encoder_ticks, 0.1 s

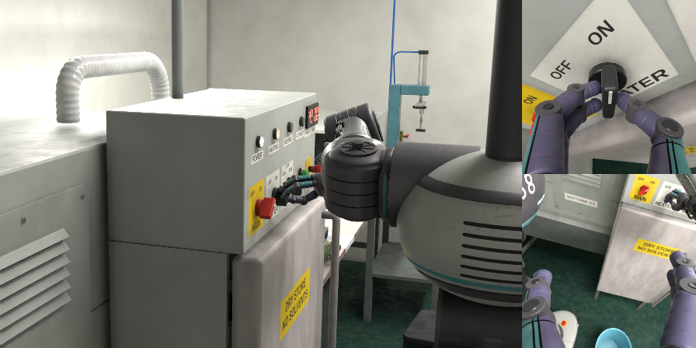R joints 140 70 39 133 -8 -39 -12, 232 -81 1274, -8 94 -34, 94 18 28, 83, tips 0 -50 96, 8 49 97, -8 49 97. L joints 103 14 18 47 91 95 -15, 416 387 1191, -23 91 -33, 68 -9 -73, 9, tips 0 10 95, 8 -11 97, -8 -10 97. Torso joints 531. Camera -941 24 1512, 94 29 -19, 30 -96 2
3644,2846,2493,3560,1962,1601,1914,83,0,-50,96,8,49,97,-8,49,97,3220,2204,2256,2582,3088,3128,1876,9,0,10,95,8,-11,97,-8,-10,97,531

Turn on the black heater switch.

3644,2846,2494,3560,1963,1601,1914,83,0,-50,96,8,49,97,-8,49,97,3220,2204,2256,2580,3088,3128,1875,27,0,21,95,8,-19,97,-8,-20,96,531
